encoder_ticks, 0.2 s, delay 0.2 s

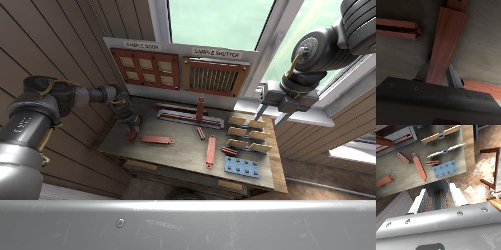R joints 137 40 -115 137 -69 29 21, 377 -260 388, 0 0 -100, -28 -96 0, 56. L joints 83 28 -126 66 -56 12 -53, 566 347 27, -9 1 -100, -9 -100 0, 39. Torso joints 762. Base. Head 0 54. Camera 123 0 708, 58 0 -81, 0 -100 0
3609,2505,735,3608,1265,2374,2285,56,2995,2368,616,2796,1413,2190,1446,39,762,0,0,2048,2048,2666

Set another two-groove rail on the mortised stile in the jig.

3610,2506,735,3610,1265,2374,2286,56,3030,2387,627,2847,1389,2178,1463,0,762,0,0,2048,2049,2666
